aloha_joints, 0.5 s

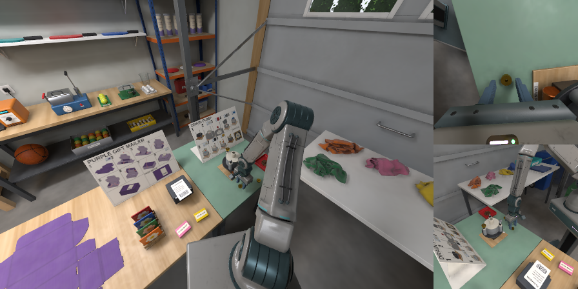R joints 32 48 20 121 -50 18 -86, 460 -102 34, 1 1 -100, 90 44 1, 42. Torso joints 605. Base. Camera 5 135 822, 72 -13 -68, -18 -98 0
[0.551, 0.843, 0.343, 2.120, -0.880, 0.314, -1.494, 0.38, 0.605, 0.000, 0.000, 0.000]

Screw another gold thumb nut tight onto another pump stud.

[0.510, 0.886, 0.295, 2.102, -0.906, 0.273, -1.462, 0.38, 0.605, 0.000, 0.000, 0.000]
